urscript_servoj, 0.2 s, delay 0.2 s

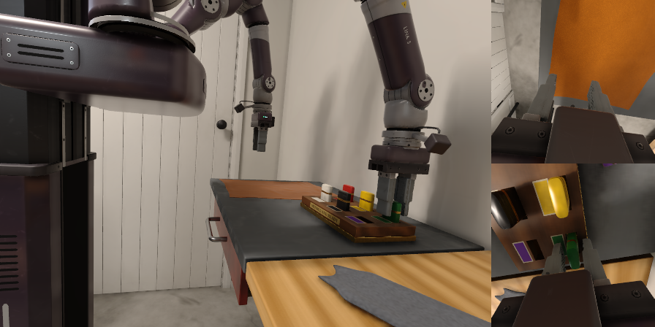R joints -3 57 18 76 -1 30 -85, 522 -164 853, 0 -1 -100, 100 -1 0, 28. L joints 19 35 12 119 0 13 -19, 373 297 932, 0 0 -100, 1 -100 0, 48. Torso joints 775. Base. Camera 122 -559 978, 23 97 -12, 97 -23 7
servoj([-0.0590, 0.9883, 0.3107, 1.3214, -0.0217, 0.5159, -1.4834]) # right
rq_move(178) # right
servoj([0.3333, 0.6109, 0.2115, 2.0824, 0.0002, 0.2330, -0.3285]) # left
rq_move(126) # left
set_torso([0.775])
set_base([0.000, 0.000, 0.0000])

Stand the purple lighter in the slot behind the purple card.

servoj([-0.0590, 0.9481, 0.3047, 1.3434, -0.0131, 0.5414, -1.4824]) # right
rq_move(175) # right
set_base([0.000, 0.000, 0.0001])
